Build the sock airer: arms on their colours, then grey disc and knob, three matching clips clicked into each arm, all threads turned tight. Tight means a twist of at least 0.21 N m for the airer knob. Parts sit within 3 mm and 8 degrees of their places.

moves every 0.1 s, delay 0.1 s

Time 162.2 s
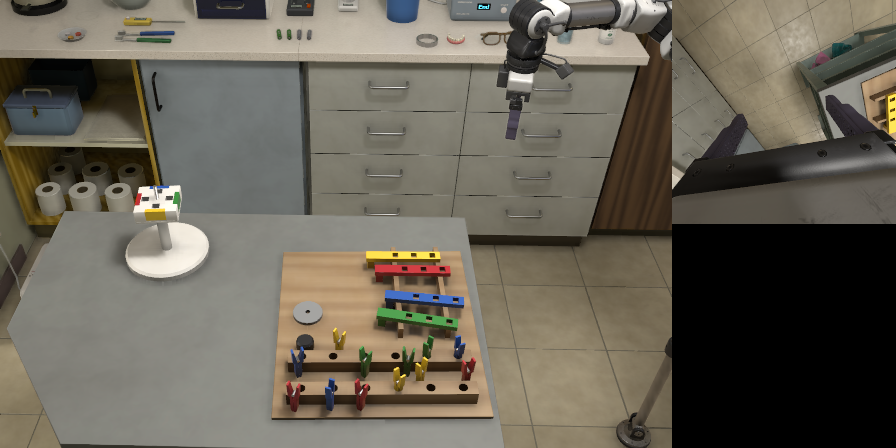C539 R598705582499600501476501403110e682661614

hold
R500497500
R500490500e500491500
R500481500e500482500
R500475500e500476500
R500475500e500476500
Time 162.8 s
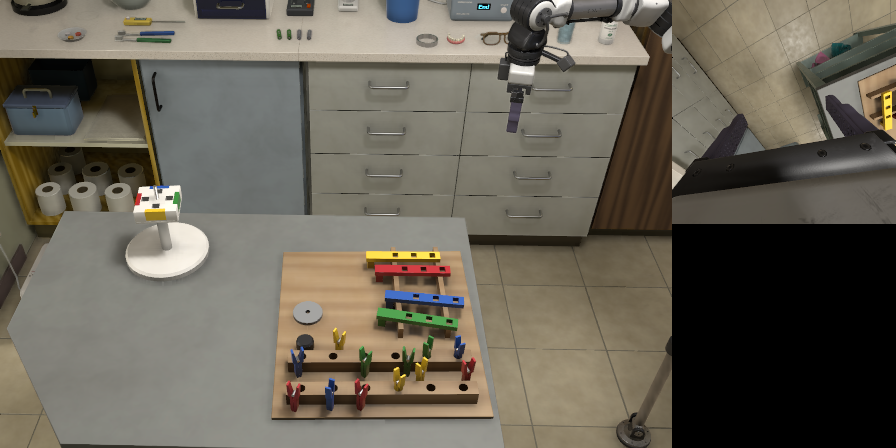C539 R598700582499600501476501403110e682657614

R500479500e500477500
R500486500e500483501
hold
hold
hold
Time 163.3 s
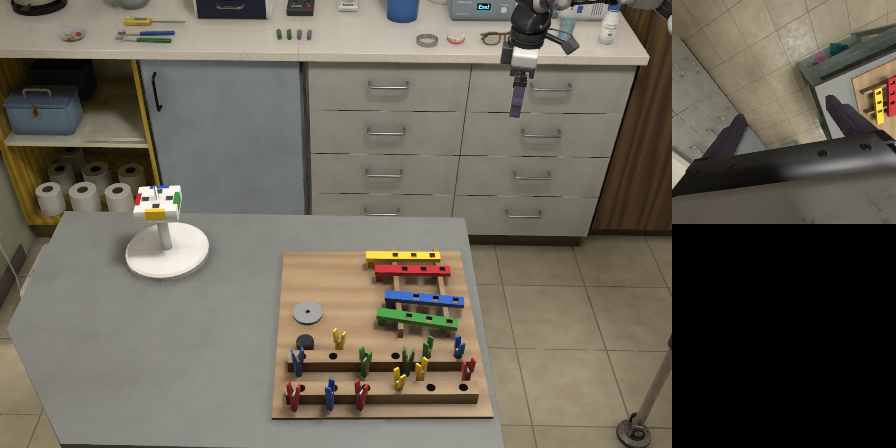C539 R598692582499600501476500403110e682648614

hold
hold
hold
B501498502
B502495504
R500500500 B504492506
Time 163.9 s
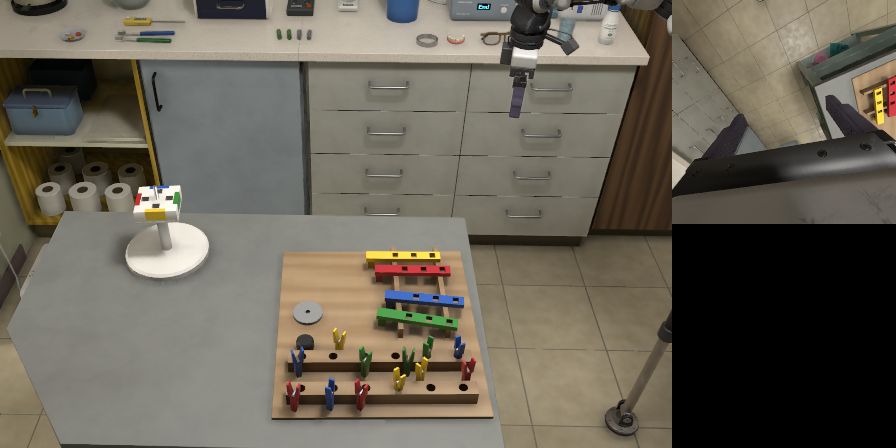C539 R598692582499600501476501403110e681648614

B505490508
B506488510
B507485513
B509482515
B510479517
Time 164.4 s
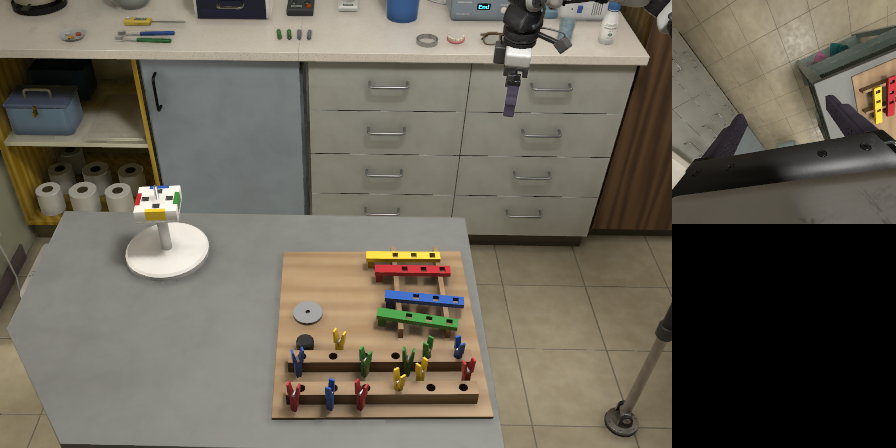C539 R594692583499600501479501402110e677648618

B512477519
B513474521
B514472523
B515470525
B516468527
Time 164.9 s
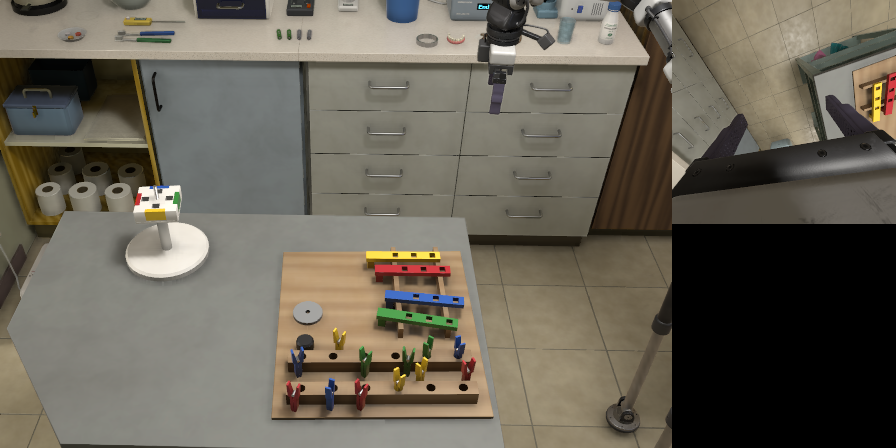C539 R586692586499600501487501401110e667648626

B517466529
B518464530
B519463532
B520461533
B521459534
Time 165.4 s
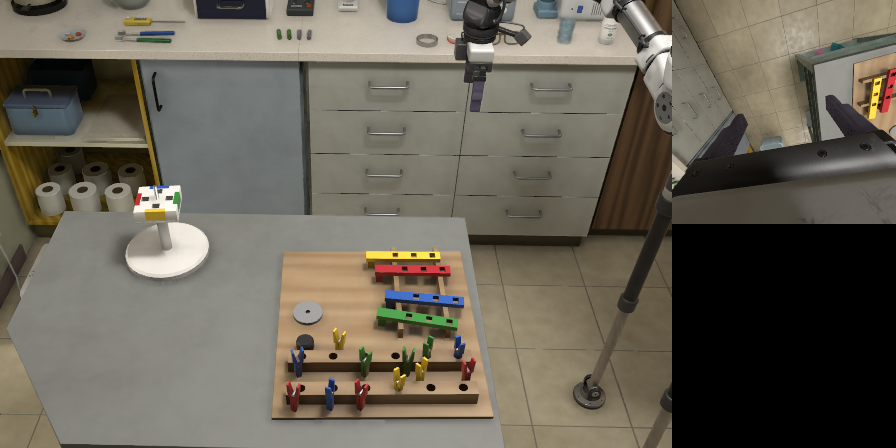C539 R575692588499600501497501400110e651648637

B522458535
B522457537
B523456538
B523454538
B524453538
